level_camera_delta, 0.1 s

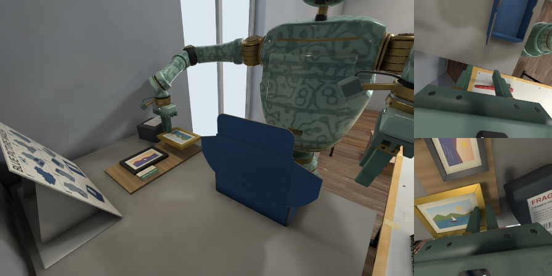R -198 392 819, -1 100 0, -75 0 67, 13. L 268 233 286, -13 99 11, 64 -1 77, 45. Base. Camera 474, -3 48 88, 100 5 0

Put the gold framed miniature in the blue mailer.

R527471473500500499487 L500500500 B500500500
